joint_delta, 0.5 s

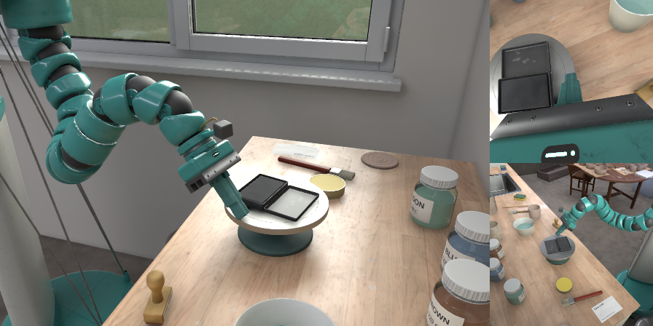R joints 53 14 27 27 57 -35 13, 412 -748 96, 39 -51 -77, -77 -64 4, 0. Torso joints 646. Camera 199 -1341 501, 31 84 -44, 94 -35 0

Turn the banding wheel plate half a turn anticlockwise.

R409514506459428515423501
